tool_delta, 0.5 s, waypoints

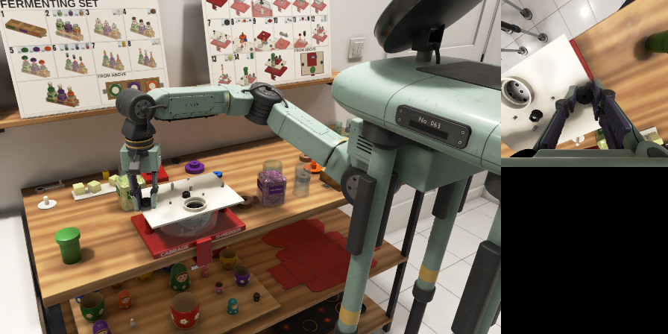R -246 518 853, 0 100 0, -100 0 -5, 25. Base. Camera 632, 1 44 90, 100 -3 0

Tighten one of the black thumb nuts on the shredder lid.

R502499500500500615476 B500500500
